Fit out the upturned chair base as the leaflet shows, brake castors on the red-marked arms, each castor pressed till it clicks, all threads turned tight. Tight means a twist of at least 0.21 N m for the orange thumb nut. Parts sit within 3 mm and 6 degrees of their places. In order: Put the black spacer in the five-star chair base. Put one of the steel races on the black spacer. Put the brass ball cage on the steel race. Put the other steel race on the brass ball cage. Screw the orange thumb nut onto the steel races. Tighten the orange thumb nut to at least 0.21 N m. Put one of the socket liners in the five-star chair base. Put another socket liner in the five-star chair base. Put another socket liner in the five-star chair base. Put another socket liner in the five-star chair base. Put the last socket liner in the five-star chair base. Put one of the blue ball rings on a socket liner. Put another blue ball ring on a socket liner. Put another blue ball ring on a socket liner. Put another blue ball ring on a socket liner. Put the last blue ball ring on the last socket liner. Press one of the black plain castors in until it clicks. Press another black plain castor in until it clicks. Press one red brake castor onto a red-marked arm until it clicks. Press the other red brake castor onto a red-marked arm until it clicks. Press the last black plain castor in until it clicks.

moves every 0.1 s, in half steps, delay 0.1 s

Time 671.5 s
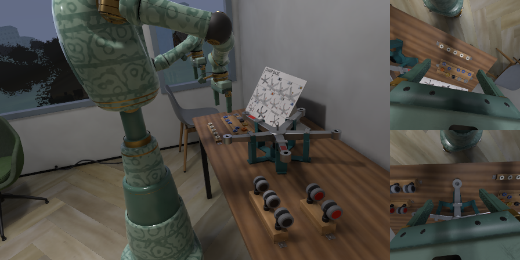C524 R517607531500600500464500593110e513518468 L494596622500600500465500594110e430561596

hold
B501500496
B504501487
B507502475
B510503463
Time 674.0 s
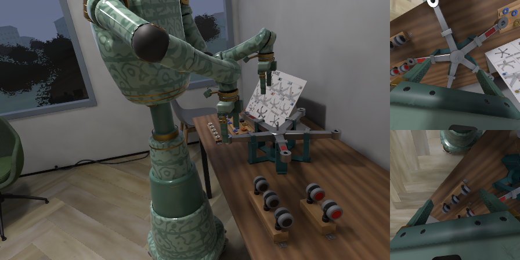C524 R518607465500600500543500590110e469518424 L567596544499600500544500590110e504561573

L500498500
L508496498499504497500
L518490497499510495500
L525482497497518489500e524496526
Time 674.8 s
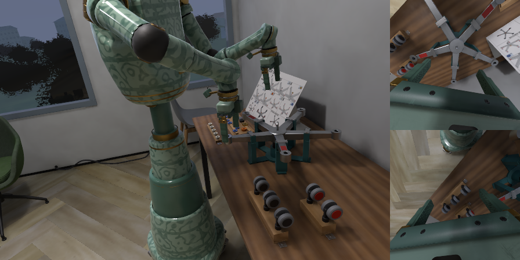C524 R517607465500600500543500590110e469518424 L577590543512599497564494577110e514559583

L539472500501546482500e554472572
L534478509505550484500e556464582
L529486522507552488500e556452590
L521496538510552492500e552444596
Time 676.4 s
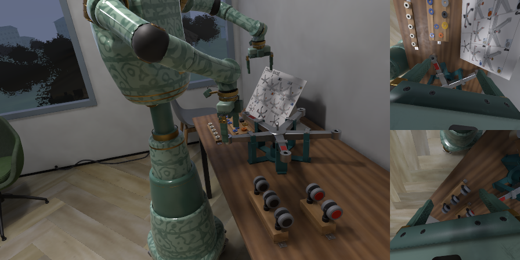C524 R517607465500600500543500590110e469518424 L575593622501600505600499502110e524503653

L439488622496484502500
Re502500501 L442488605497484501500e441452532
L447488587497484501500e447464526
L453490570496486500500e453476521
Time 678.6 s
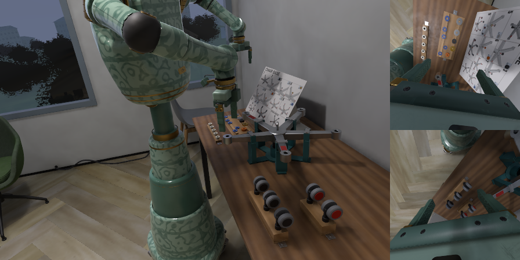C524 R515594461501600499547500588102e466511419 L556588657500600500598500521110e503485666

R470410442502512501500
R467412438499512502493
R467414438499512502500
R467412438501512503493 L500500500
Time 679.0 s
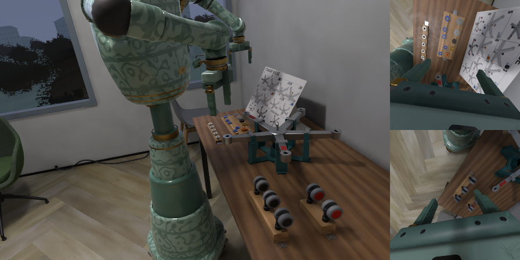C524 R509575449501600500555500584087e454499410 L556588657500600500598500521110e503485666

R468410441501512503500
R470410442500512500493
R470408445500512500500
R471406448499512502492
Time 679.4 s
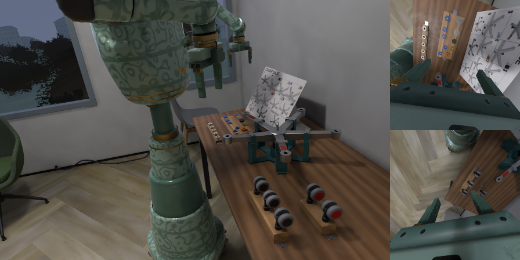C524 R502556436501600500562499578073e439489406 L556588657500600500598500521110e503485666

R472406446499512502500
R470408442499512502500
R466416433501512503500
R461428425501514503500
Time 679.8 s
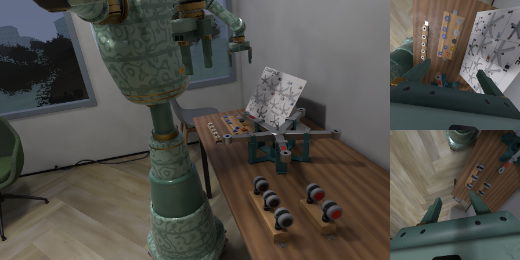C524 R496537425501600500569500573065e427482405 L556588657500600500598500521110e503485666

R457448416499514502500
R454470409499512502497
R455494415500510500500
R463514429500508500500
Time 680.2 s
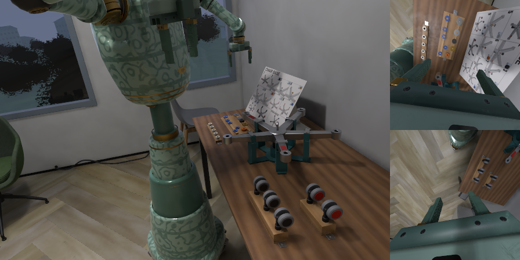C524 R486528408501600500575499566062e416481405 L556588657500600500598500521110e503485666

R477526453499506502500
R490528478
R497518493
R500508500
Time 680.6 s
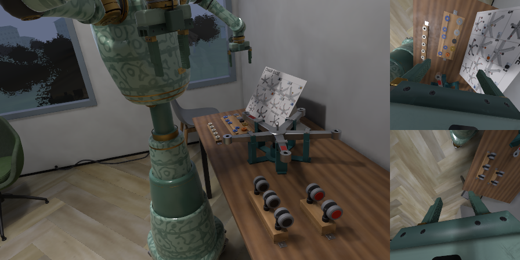C524 R482533400500600500577500564062e410484406 L556588657500600500598500521110e503485666

hold
hold
hold
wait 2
R498502499 L500504500
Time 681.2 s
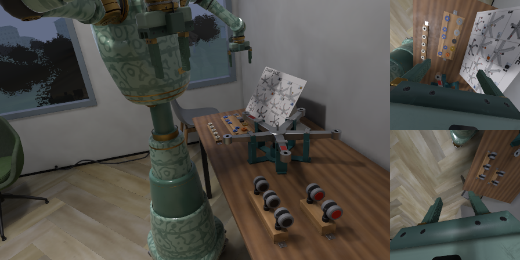C524 R482533400500600500577500564062e410484406 L556588657500600500598500521110e503485666

R498510499e500516500 L500510500e504506498
R500520500e500528500 L498518499e504512498
R500528500e501536498 L498526499e504522498
R500534500e501540498 L500534500e505528499
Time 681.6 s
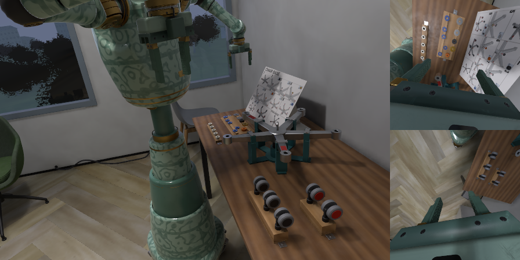C524 R482536400500600500577500564062e410487406 L556591657500600500598500521110e504487665

R499542502e500544500 L500542500e509534496
R499548502e500548500 L499548502e509540496
R500554500e500554500 L500556500e509546496
R501552498e501554498 L500552500e507544497
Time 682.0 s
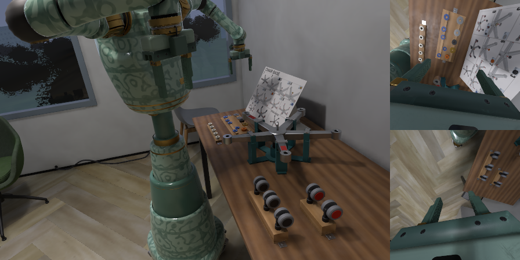C524 R482546400500600500577500564062e410496406 L556601657500600500598500521110e505494665

R500548500e501550498 L500546500e504542498
R500546500e501550498 L500546500e504542498
R500544500e501550498 L498546499e504542498
R500548500e501552498 L498548499e505542499
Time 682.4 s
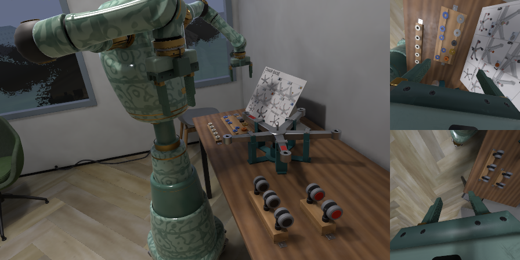C524 R482556400500600500577500564062e411507405 L556612657500600500598500521110e507503664

R500542500e501546498 L499540502e504536498
R498538499e500542500 L500536500e504534498
R498540499e500542500 L499540502e504536498
R499542502e501544498 L500542500e507538497
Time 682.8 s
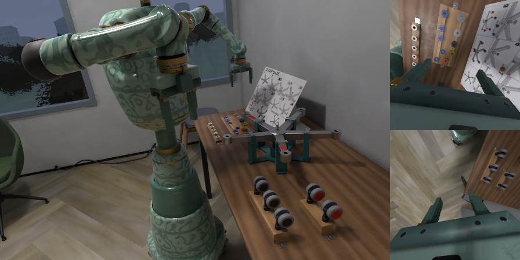C524 R482565399500600500577500564062e411517405 L556620657500600500598500521110e507511663

R499542502e501544498 L500540500e507536497
R500540500e501544498 L500540500e507536497
R500540500e501542498 L500540500e507536497
R500536500e501540498 L500536500e504534498
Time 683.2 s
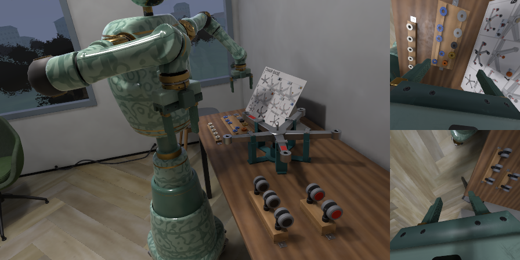C524 R482574400500600500577500564062e411526405 L556629657500600500598500521110e509519663

R500536500e501540498 L500536500e504534498
R500538500e501540498 L500538500e505534496
R500542500e501544498 L497542501e508536495
R500544500e501550498 L498544499e508538495
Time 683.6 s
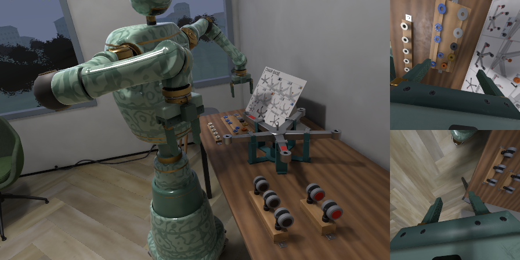C524 R482582400500600500577500564062e411535405 L556637657500600500598500521110e510526662

R500548500e501552498 L500548500e509542496
R500544500e501546498 L500544500e509538496
R500538500e501538498 L500538500e508532495
R498538499e501538498 L500538500e508532495
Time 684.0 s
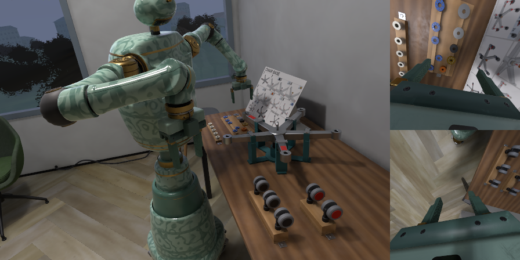C524 R482592399500600500577500564062e411545404 L556647657500600500598500521110e511534661

R498538499e501542498 L500538500e508534495
R499542502e501544498 L500540500e509534493
R499544502e501546498 L500544500e510536495
R500542500e501546498 L497542501e510536495
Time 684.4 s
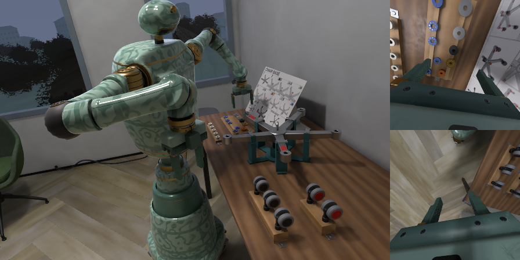C524 R482600400500600500577500564062e411554404 L556655657500600500598500521110e513541660

R500540500e501542498 L497540501e510534495
R498538499e501540498 L500538500e511532493
R497536501e501540498 L500538500e511532493
R499532502e501542498 L500532500e507528492
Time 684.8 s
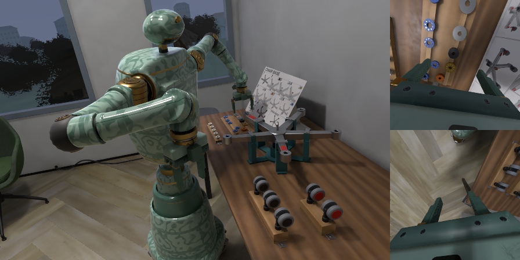C524 R482609399500600500577500564062e411563404 L556664657500600500598500521110e515548659

R500524500e501534498 L500524500e506520494
R500514500e501522498 L500516500
R497506501
hold
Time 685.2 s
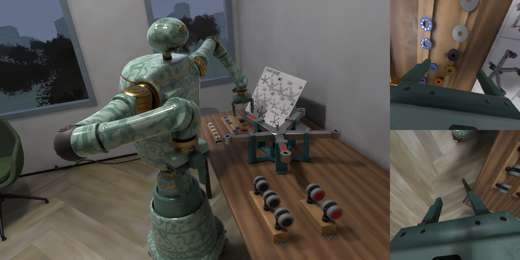C524 R482613400500600500577500564062e411570403 L556668657500600500598500521110e516553657

hold
hold
hold
L499496497494498499496
L499488497488496497468
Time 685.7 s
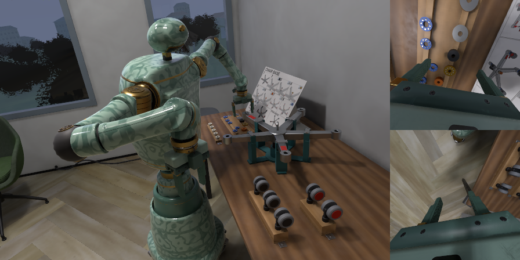C524 R482613400500600500577500564062e411570403 L556668657500600500598500521110e516553657

L499480497480492495500
L501478494472490492469
L502486497467490489500
L500500500465490488500
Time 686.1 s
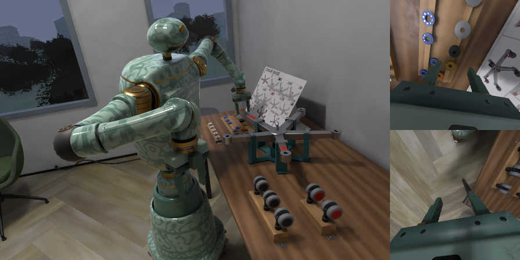C524 R482613400500600500577500564062e411570403 L556665656504599486597500526048e512552659

L500520500470490491500e475546515
L502534497476492493500e486554512
L502538497e496546507
L500532500497498498500e502534504
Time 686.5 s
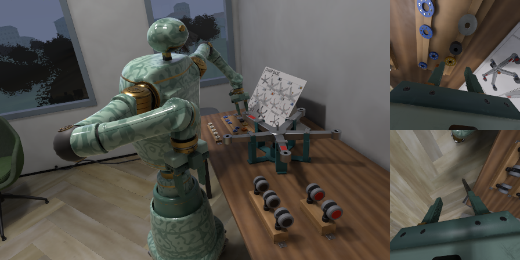C524 R482613400500600500577500564062e411570403 L556668656512593466595500533047e506561662

L500520500e499518502
L500508500e499512502
Le495506501
hold
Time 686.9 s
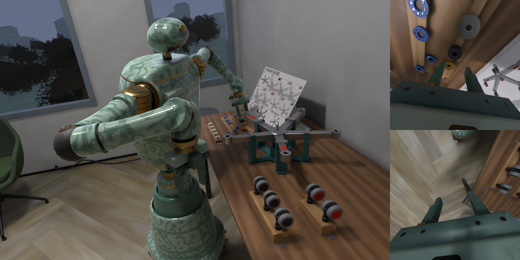C524 R482613400500600500577500564062e411570403 L557673656513593465594500533047e506566662

L500500500
hold
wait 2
L493506508
L487512513e493516503
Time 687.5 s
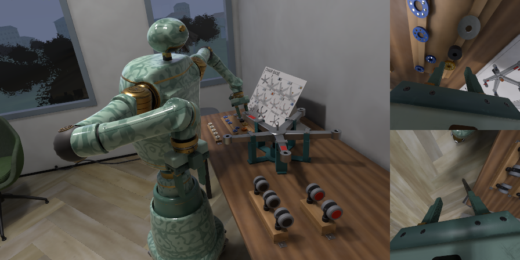C524 R482613400500600500577500564062e411570403 L557673656513593465594500534047e506566662

L485520514e489518503
L488526512e499524502
L494526506e510518499
L499522502
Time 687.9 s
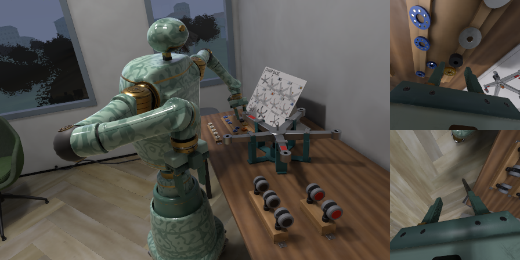C524 R482613400500600500577500564062e411570403 L554677658513593465594500533047e505569663

L499512502
L499506502
hold
hold
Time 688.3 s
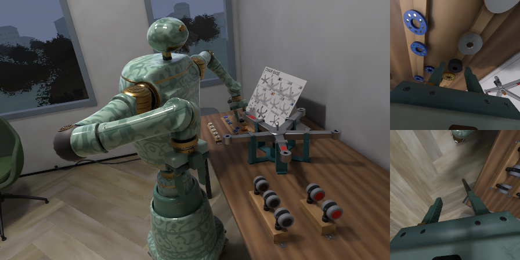C524 R482613400500600500577500564062e411570403 L554680659513593465594500533047e507571662

hold
L498500499500500500460
L498500499500500500460
L500500500500500500467
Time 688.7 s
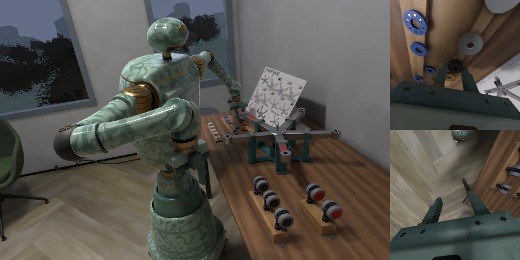C524 R482613400500600500577500564062e411570403 L554680658513593465594500533032e507571662

hold
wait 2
L500482500
L501464498
L502444489
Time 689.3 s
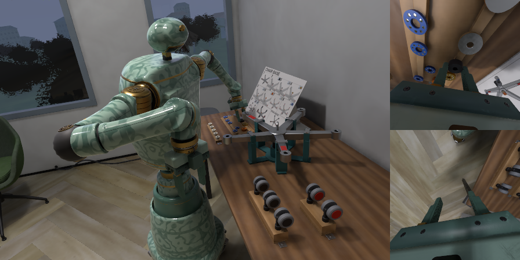C524 R482613400500600500577500564062e411570403 L554679658513593465594500533032e506571663

L506432475
L514426453
L522426432
L526432418
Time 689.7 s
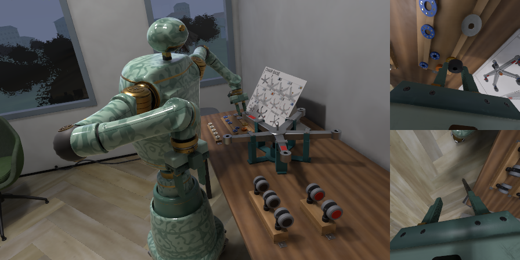C524 R482613400500600500577500564062e411570403 L555666653513593465594499534032e500562663

L527438412
L529442410
L528446407
L527450404
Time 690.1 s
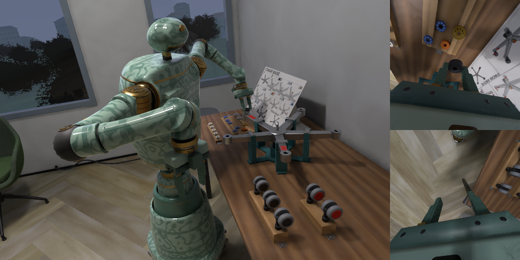C524 R482613400500600500577500564062e411570403 L562651633513593465594500534032e501553662

L528452403
L525454403
L525454403
L525452403
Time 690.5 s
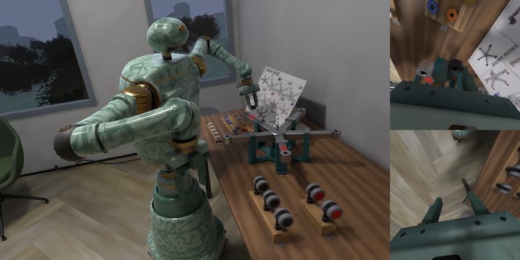C524 R482613400500600500577500564062e411570403 L567643615513593465594500534032e506551660

L524450402
L522448406
L523446407
L523450407
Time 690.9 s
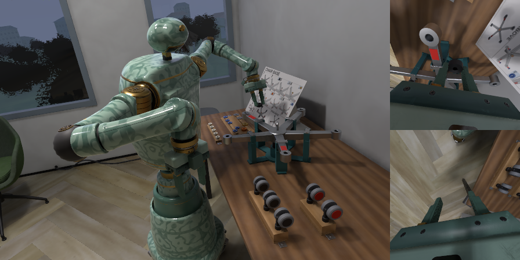C524 R482613400500600500577500564062e411570403 L572632595512593465594500533032e514555659

L524454402
L523462400
L522470397
L522480394e593598427
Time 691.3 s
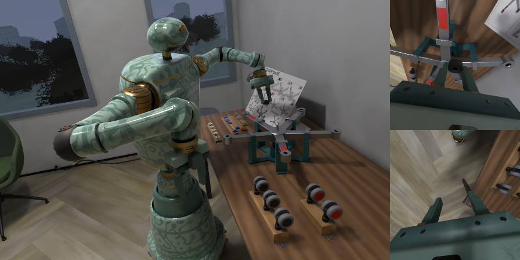C524 R482613400500600500577500564062e411570403 L576623574512593465594500533032e529570654

L520492393e588582413
L517506394e576566408
L514518403
L510532429
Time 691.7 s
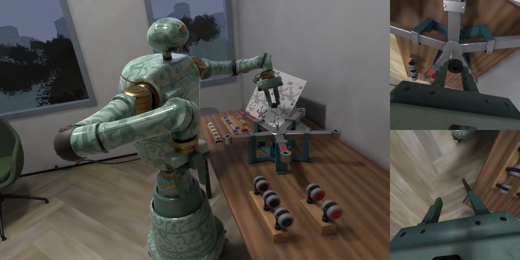C524 R482613399500600500577500564062e411570403 L580621552512593465594501533032e547589636

L506540455
L502540480
L500534496
L499522502
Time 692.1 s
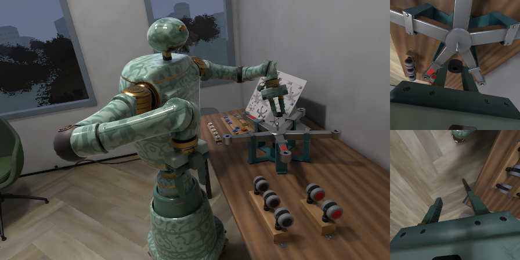C524 R482613400500600500577500564062e411570403 L582629541512593465594500533032e552596626

hold
hold
hold
hold
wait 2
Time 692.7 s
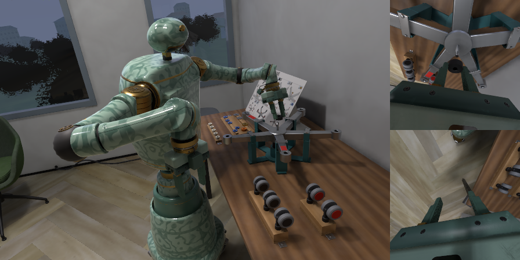C524 R482613400500600500577500564062e411570403 L582631541512593465594500533032e551597626

L497500501
hold
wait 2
L499502502
L497504505
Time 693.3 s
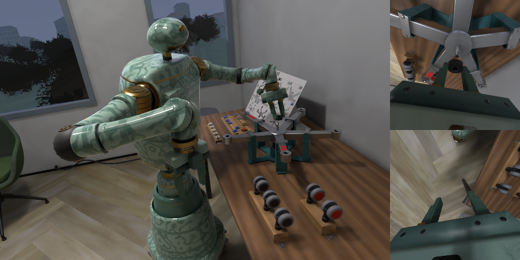C524 R482613400500600500577500564062e411570403 L581632541512593465594500533032e551597627

L496508507
L496508507
L498508508
L498508508
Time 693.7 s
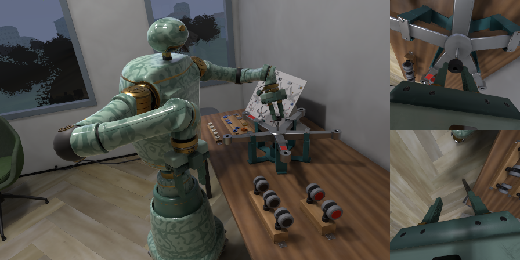C524 R482613400500600500577500564062e411570403 L581633542512593465594500533032e550597628

L496510507
L498510503
L499510502
L500510500
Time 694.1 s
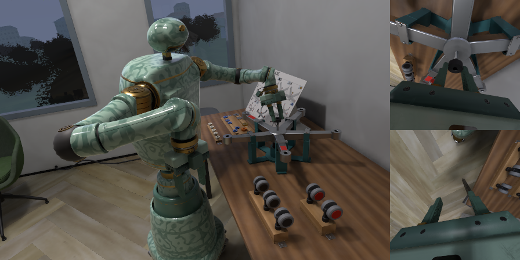C524 R482613400500600500577500564062e411570403 L581636543512593465594500533032e549598629

L499510502
L499512502
L497512501
L497512501
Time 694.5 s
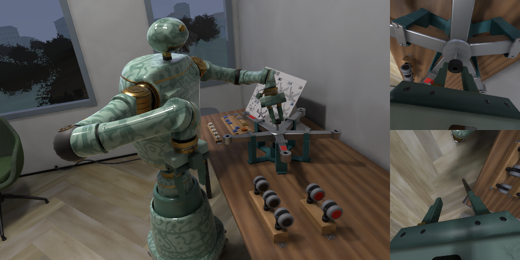C524 R482613400500600500577500564062e411570403 L581638543512593465594500533032e548599629

L499510502
L499512502
L497512501
L497514501
